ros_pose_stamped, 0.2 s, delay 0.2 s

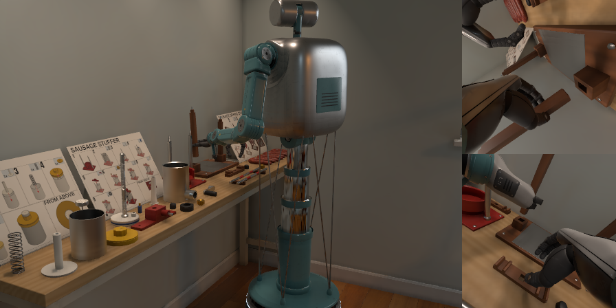R 350 76 900, -6 26 -96, 93 37 4, 44, tips 15 17 125, 21 76 126, 4 76 125. L 454 246 958, 89 39 -25, -39 92 3, 17, tips 15 -31 124, 22 -62 125, 4 -63 125. Base. Camera -1371 1664 1376, 73 -66 -20, -67 -74 0
right_pose: {position: {x: 0.3504, y: 0.0759, z: 0.8999}, orientation: {x: -0.553, y: -0.822, z: -0.093, w: 0.101}}
right_gripper: {position: 0.0441}
right_thumb: {thumb_x: 0.0150, thumb_y: 0.0169, thumb_z: 0.1247}
right_index: {index_x: 0.0206, index_y: 0.0758, index_z: 0.1257}
right_middle: {middle_x: 0.0044, middle_y: 0.0762, middle_z: 0.1254}
left_pose: {position: {x: 0.4537, y: 0.2457, z: 0.9577}, orientation: {x: -0.149, y: 0.775, z: 0.137, w: 0.599}}
left_gripper: {position: 0.0165}
left_thumb: {thumb_x: 0.0152, thumb_y: -0.0306, thumb_z: 0.1237}
left_index: {index_x: 0.0216, index_y: -0.0618, index_z: 0.1248}
left_middle: {middle_x: 0.0038, middle_y: -0.0625, middle_z: 0.1253}
base: {forward: 0.0000, left: 0.0000, turn_left: 0.000}

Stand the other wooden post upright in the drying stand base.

right_pose: {position: {x: 0.3459, y: 0.0821, z: 0.8651}, orientation: {x: -0.565, y: -0.812, z: -0.084, w: 0.119}}
right_gripper: {position: 0.0436}
right_thumb: {thumb_x: 0.0150, thumb_y: 0.0169, thumb_z: 0.1248}
right_index: {index_x: 0.0205, index_y: 0.0751, index_z: 0.1257}
left_pose: {position: {x: 0.4574, y: 0.2481, z: 0.9319}, orientation: {x: -0.174, y: 0.757, z: 0.140, w: 0.614}}
left_gripper: {position: 0.0019}
left_thumb: {thumb_x: 0.0172, thumb_y: -0.0524, thumb_z: 0.1156}
left_index: {index_x: 0.0206, index_y: -0.0474, index_z: 0.1196}
left_middle: {middle_x: 0.0042, middle_y: -0.0540, middle_z: 0.1219}
base: {forward: -0.0001, left: 0.0001, turn_left: 0.000}
